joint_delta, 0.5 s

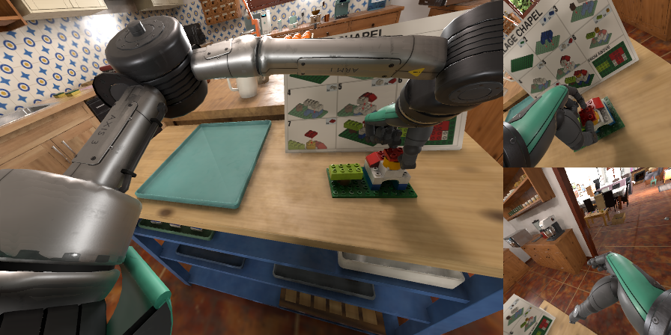R joints 44 109 30 120 -89 82 -65, 467 -318 424, 72 43 -54, 50 -86 -1, 96, tips 15 -12 123, 21 106 124, 4 106 125, -13 107 122, -28 104 102. L joints 132 25 -104 102 -106 88 -75, 580 42 84, 2 -4 -100, -89 -46 1, 16, tips 18 -26 107, 18 -68 107, 7 -45 63, -10 -43 56, -22 -42 51. Torso joints 110. Base. Head 38 25. Camera 212 57 347, 55 56 -63, 58 -79 -19

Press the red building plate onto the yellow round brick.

R499501500499501499500500 L497498498499498499502485t500488495i501510496m500500500r500501500l500500500 B500500500
